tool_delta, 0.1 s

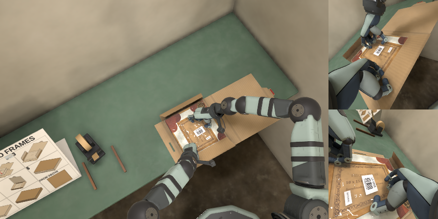R 67 1296 412, -9 97 -24, -93 0 36, 29, tips 14 10 91, 13 68 91, 6 36 62, -8 34 55. L 54 1290 274, 28 95 -15, 16 -20 -97, 4, tips 15 -28 87, 15 -53 90, 5 -36 60, -8 -34 53. Base. Camera 2099, -6 93 35, 100 6 0

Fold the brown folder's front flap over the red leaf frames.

R498498509500500501500t499500500i500501500m500500500r500500500 L503511508509500503509t499508504i499495502m499500502r500500502
